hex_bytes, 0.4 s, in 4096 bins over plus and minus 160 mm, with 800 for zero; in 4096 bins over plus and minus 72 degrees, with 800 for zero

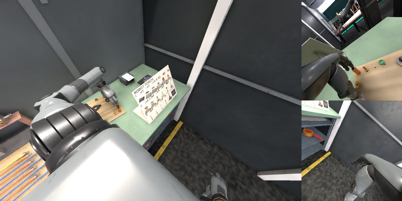R 308 709 -15, 0 100 1, 64 -1 77, 96, tips 17 -13 122, 29 106 123, 6 107 125, -18 107 121. L -314 631 494, 0 100 0, -83 0 56, 69, tips 17 -4 124, 27 -89 125, 6 -90 125, -13 -40 67. Base. Head 40 52. Camera 1544, 0 78 62, 100 0 0

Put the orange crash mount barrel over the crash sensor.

80080080080080080000080080080080080080080080080080080080080080080080080080047880080080080080080080080080080080080020D8017FD800800
